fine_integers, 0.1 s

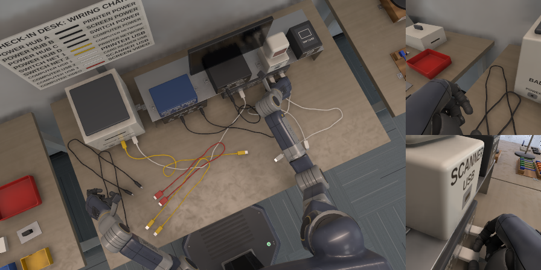R 594 -419 776, 47 -2 -88, 0 -100 3, 4, tips 16 34 106, 18 62 109, 6 45 62, -10 43 56, -22 42 51. L 457 331 874, 38 -29 -88, -61 -79 0, 13, tips 17 -27 107, 17 -67 108, 7 -43 74, -10 -40 66, -22 -39 59. Base. Camera 302 36 1996, 17 -8 -98, -42 -91 0
59417,-41883,77599,30256,137,7480,373,1551,3448,10625,1764,6161,10944,631,4479,6249,-976,4260,5583,-2199,4163,5082,45651,33060,87382,27500,-9306,6933,1321,1695,-2700,10652,1717,-6712,10805,653,-4330,7446,-978,-3992,6577,-2161,-3911,5944,0,0,0

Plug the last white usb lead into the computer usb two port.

59904,-41652,77695,30259,274,7539,0,2141,6033,8832,2436,3223,8702,633,4486,6250,-990,4204,5624,-2167,4165,5085,45696,33093,87336,27500,-9306,6922,1349,1730,-2717,10679,1655,-6765,10824,653,-4335,7462,-984,-3990,6587,-2150,-3860,5955,-19,4,-5
